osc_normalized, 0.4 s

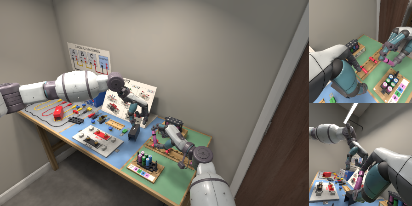R 713 30 1048, 3 84 -55, 42 49 77, 40, tips 21 15 153, 22 95 154, 9 56 78. L 739 151 1069, -27 -20 -94, -90 41 17, 24, tips 21 -27 153, 22 -89 155, 9 -54 92. Base. Camera 144 -287 1622, 75 43 -50, 52 -85 4

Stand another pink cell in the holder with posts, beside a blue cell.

[0.000, 0.004, 0.001, 0.006, -0.001, 0.002, 0.58, 0.000, 0.000, 0.000, 0.000, 0.000, 0.000, 0.000, 0.000, 0.000, 0.020, -0.335, 0.104, -0.080, 0.093, 0.074, 0.58, 0.000, 0.000, 0.000, 0.000, 0.000, 0.000, 0.000, 0.000, 0.000, 0.000, 0.000, 0.000]
